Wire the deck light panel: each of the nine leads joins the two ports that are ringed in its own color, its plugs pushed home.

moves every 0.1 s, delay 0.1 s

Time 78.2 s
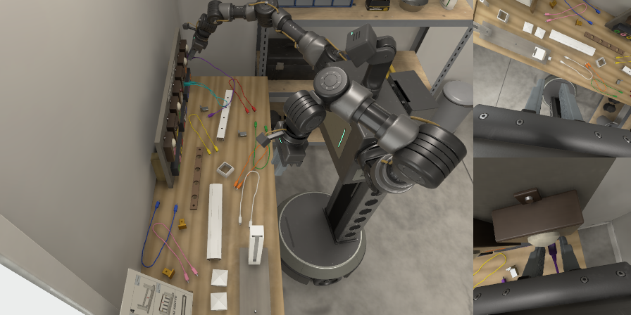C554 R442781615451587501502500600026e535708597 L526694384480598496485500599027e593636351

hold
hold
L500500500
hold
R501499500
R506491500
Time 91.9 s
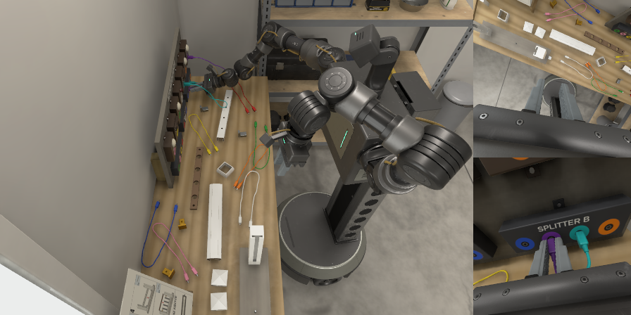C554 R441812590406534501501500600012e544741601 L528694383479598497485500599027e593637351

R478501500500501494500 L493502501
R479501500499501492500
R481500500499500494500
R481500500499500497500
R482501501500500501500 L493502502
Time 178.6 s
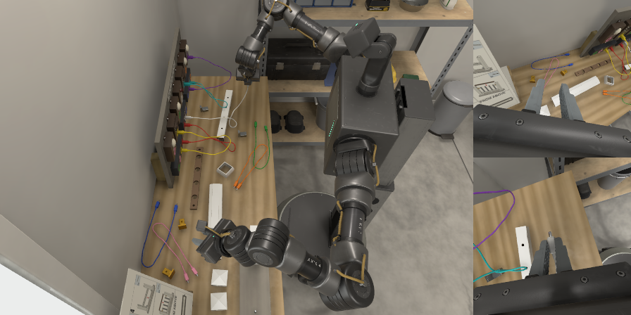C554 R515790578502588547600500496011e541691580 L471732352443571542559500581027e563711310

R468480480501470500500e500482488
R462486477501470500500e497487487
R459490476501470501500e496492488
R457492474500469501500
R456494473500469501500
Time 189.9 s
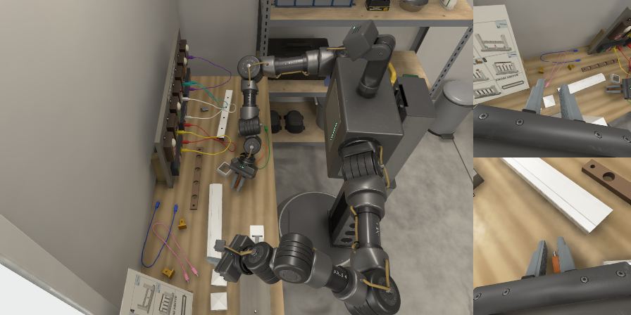C554 R498824443466577446415500553018e516737535 L482732339439571536551500586027e577712305

R506505510
R507501512e500497510
R508500512
R508500512
R507500512
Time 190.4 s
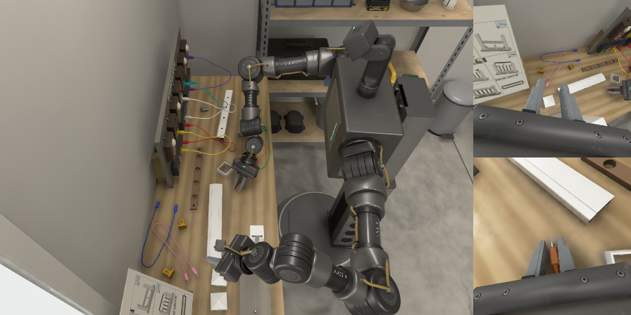C554 R500828446465577446416500554018e516738538 L482732339439571536551500586027e577712305

R504500508
hold
hold
hold
R500500500500500500481
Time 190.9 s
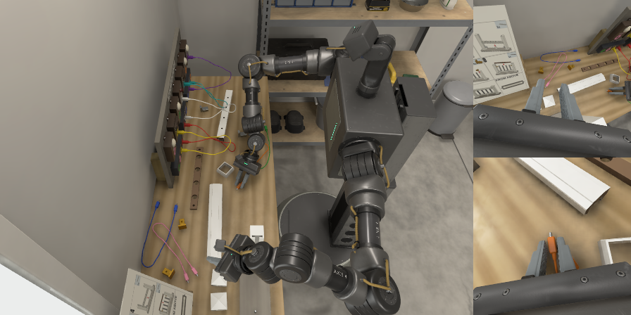C554 R502828450465577446416500554018e517738541 L482732339439571536551500586027e577712305

hold
hold
hold
hold
hold
R500486500
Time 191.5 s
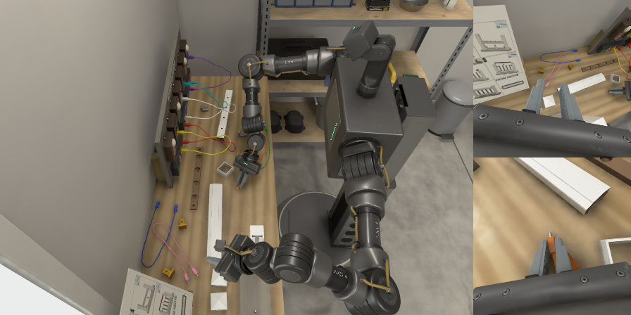C554 R502828450465577446416500554012e517738541 L482732339439571536551500586027e577712305

R500471502
R500457510499501500500
R502453519499502500500e499458520
R503449528499503500500
R503448533500503500500
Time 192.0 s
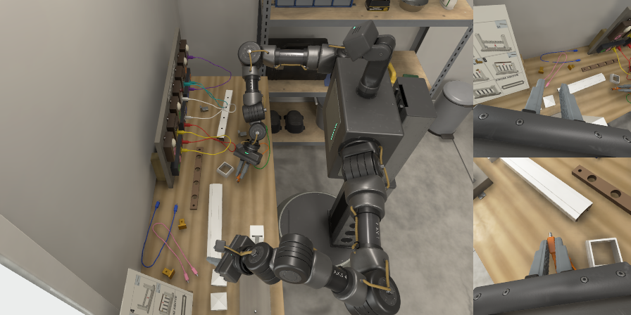C554 R503814454465576446416500555012e516727546 L482733339439571536551500586027e577712305

R503448535499504500500
R503448535499504501500
R503447534499504501500e518451531
R502446532499504501500e522447529
R501444529499504500500
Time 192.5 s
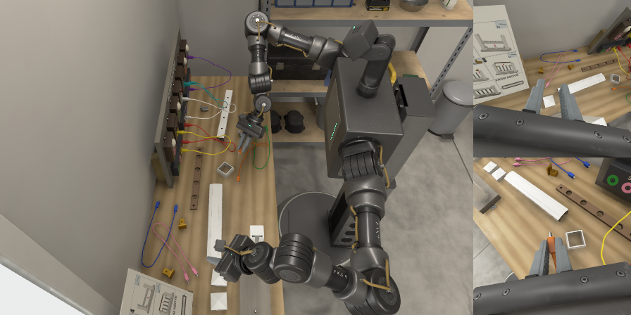C554 R504786472460575447420500560012e522704562 L482732339439571536551500586027e577712305

R501443526500504500500
R501441523500504500500
R501441520499504501500e536450519
R499439517499504501500
R499438514499504501500
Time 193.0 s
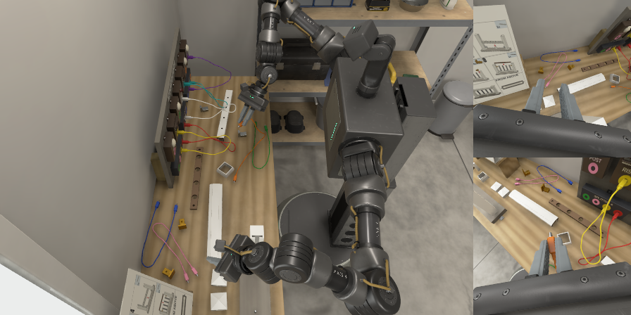C554 R505758483455573449425500566012e537679574 L482732339439571536551500586027e577712305

R499437512499505501500
R499439511499505501500e539464509
R499442510500504501500e537468507
R499445508500504500500e534474505
R499454506499504500500e527481503
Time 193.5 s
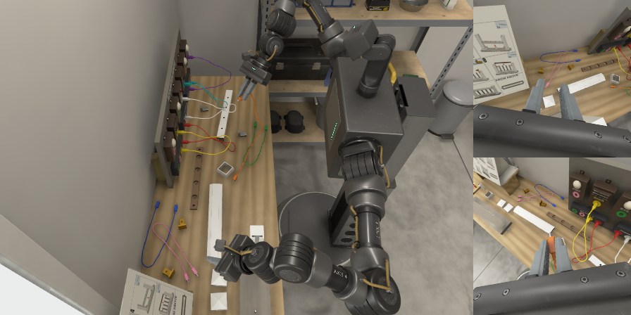C554 R505728489451572451430500571012e556660579 L482732339439571536551500586027e577711305

R499461504499504500500
R499466503500503501500
R499468502500503501500
R499469502500503501500
R499469502499503501500
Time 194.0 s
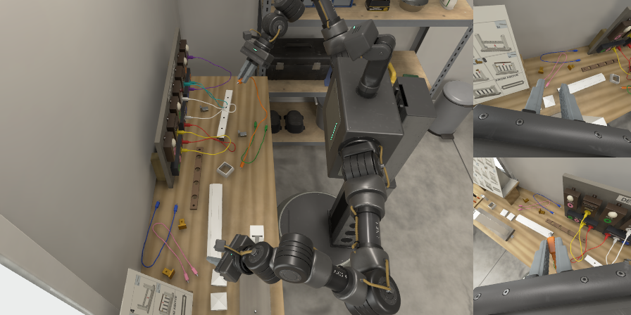C554 R504710491447571454434500575012e566653580 L482732339439571536551500586027e577712305

R499465502499503501500e517487495
R499460502499504501500
R499452502500504501500
R499447502499504501500
R499443502499504501500e511489490
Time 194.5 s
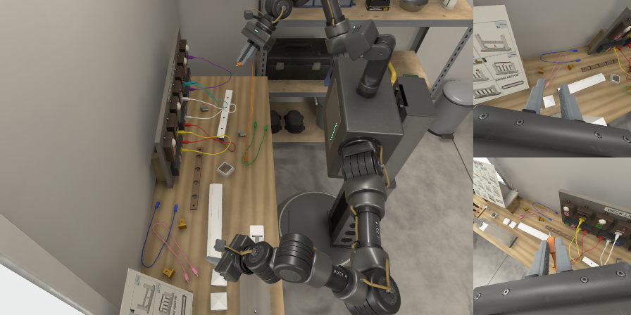C554 R504690492444570456438500579012e574647577 L482732339439571536551500586027e577712305

R498444503499505501500e505491489
R498449503499504501500e502492487
R499458502499503501500e505491487
R500475501500502501500e505493491
R500489500
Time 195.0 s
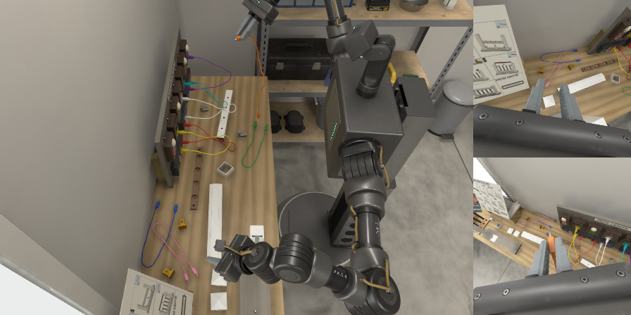C554 R503666493440569458443501582012e578642572 L482733339439571536551500586027e577712305

hold
hold
hold
hold
hold
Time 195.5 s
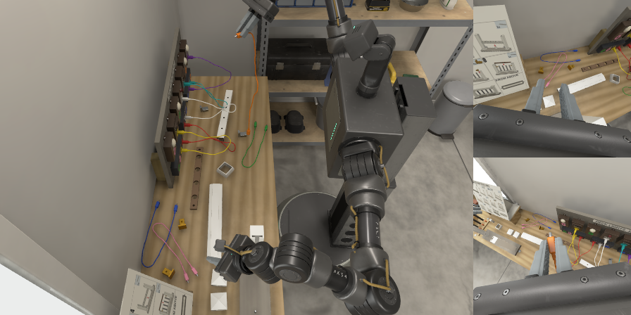C554 R503665493440569459444500583012e579641571 L482732339439571536551500586027e577712305

hold
hold
hold
hold
hold
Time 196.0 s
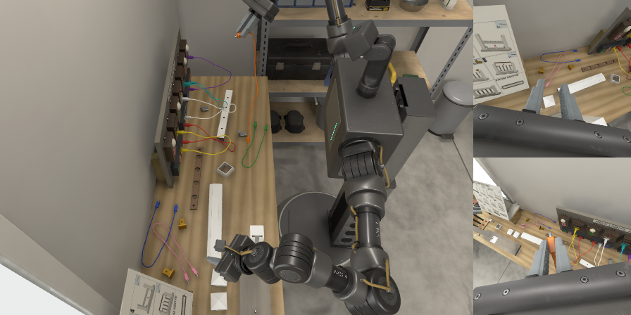C554 R503665493440569459444500583012e578641571 L482732339439571536551500586027e577712305

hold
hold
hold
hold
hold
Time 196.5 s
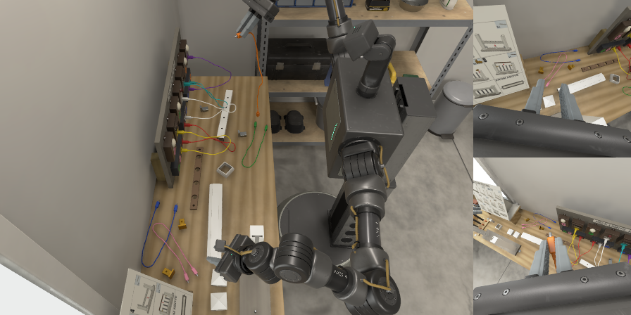C554 R503665493440569459444500583012e578641571 L482732339439571536551500586027e577712305

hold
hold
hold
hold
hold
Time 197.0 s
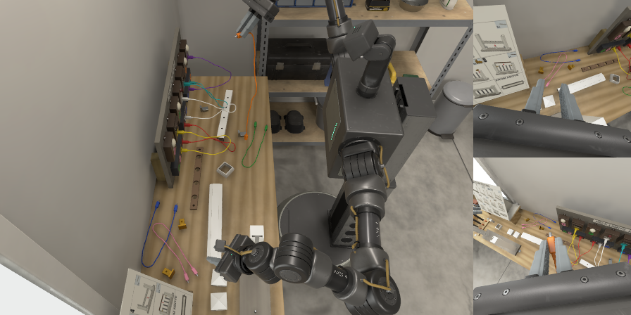C554 R503665493440569459444500583012e578641571 L482732339439571536551500586027e577712305

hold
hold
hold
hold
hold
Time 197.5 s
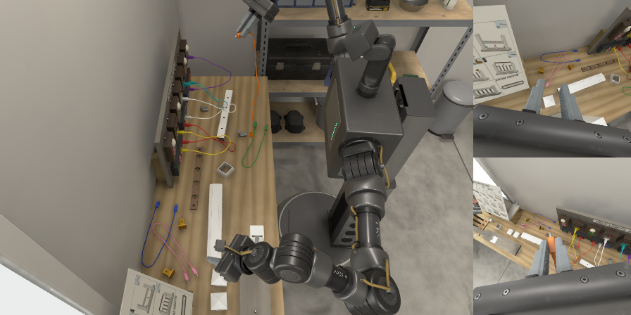C554 R503665493440569459444500583012e578641571 L482732339439571536551500586027e577712305

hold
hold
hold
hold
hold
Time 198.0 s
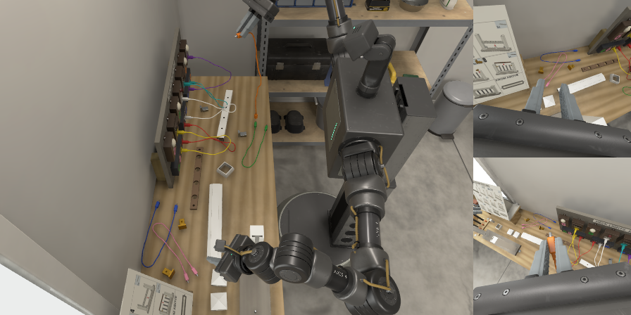C554 R503665493440569459444500583012e578641571 L482732339439571536551500586027e577712305

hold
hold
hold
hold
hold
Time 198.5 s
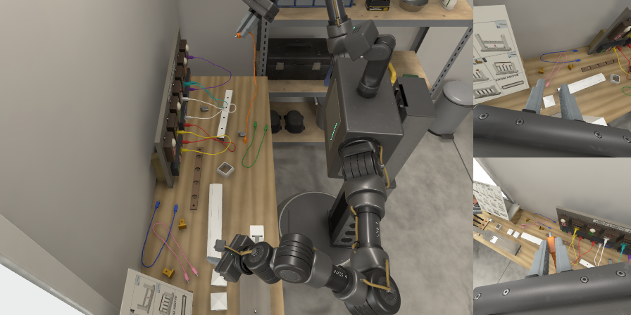C554 R503665493440569459444500583012e578641571 L482732339439571536551500586027e577712305

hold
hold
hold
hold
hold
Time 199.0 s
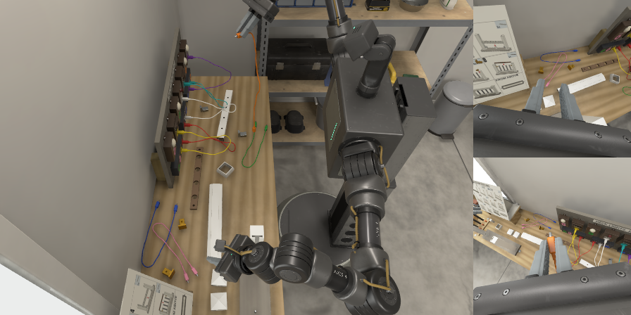C554 R503665493440569459444500583012e578641571 L482732339439571536551500586027e577712305

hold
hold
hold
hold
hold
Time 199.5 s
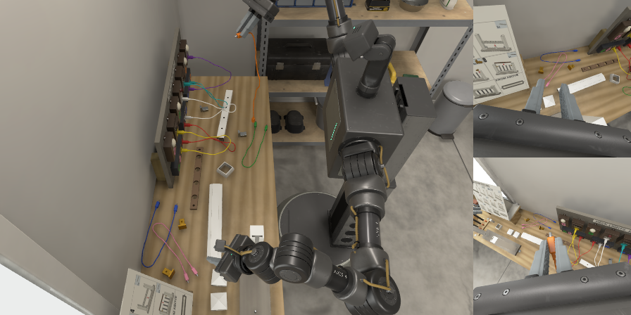C554 R503665493440569459444500583012e578641571 L482732339439571536551500586027e577712305

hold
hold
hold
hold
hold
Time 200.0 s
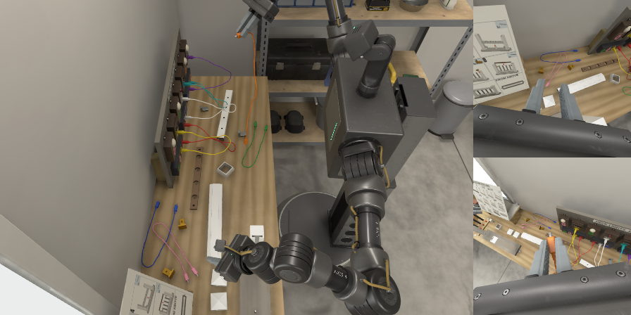C554 R503665493440569459444500583012e578641571 L482732339439571536551500586027e577712305

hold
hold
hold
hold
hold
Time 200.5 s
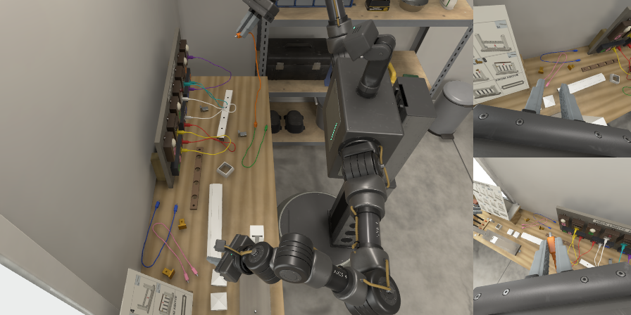C554 R503665493440569459444500583012e578641571 L482732339439571536551500586027e577712305

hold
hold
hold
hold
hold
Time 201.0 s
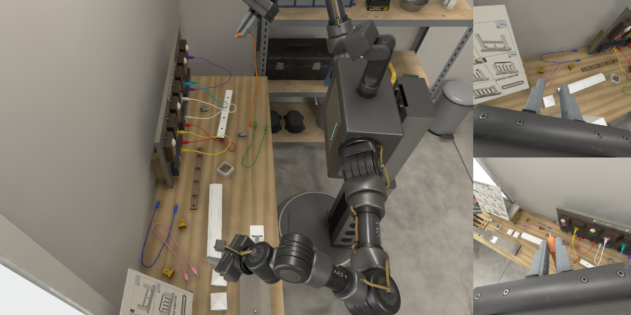C554 R503665493440569459444500583012e578641571 L482732339439571536551500586027e577712305

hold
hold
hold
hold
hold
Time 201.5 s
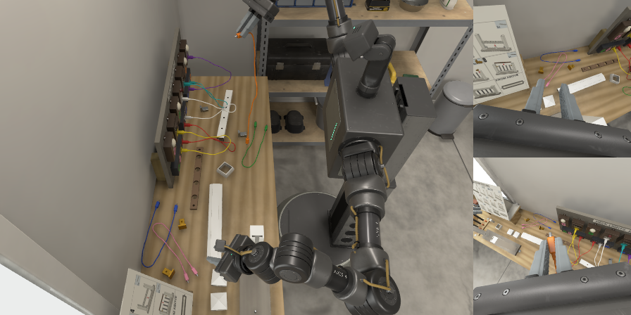C554 R503665493440569459444500583012e578641571 L482732339439571536551500586027e577712305

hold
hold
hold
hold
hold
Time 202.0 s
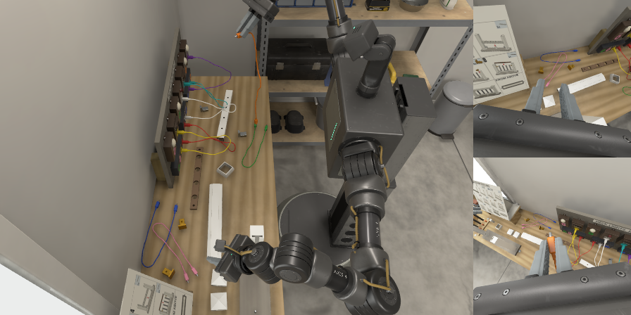C554 R503665493440569459444500583012e578641571 L482732339439571536551500586027e577712305

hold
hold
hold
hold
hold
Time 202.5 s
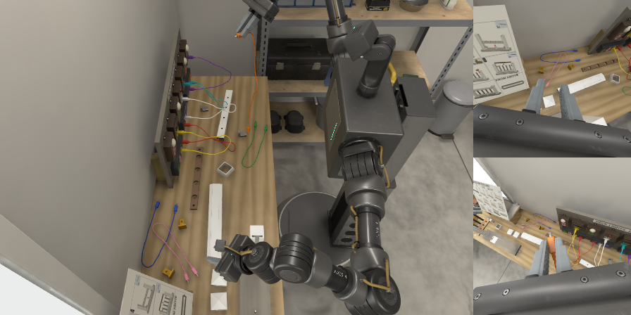C554 R503665493440569459444500583012e578641571 L482732339439571536551500586027e577712305

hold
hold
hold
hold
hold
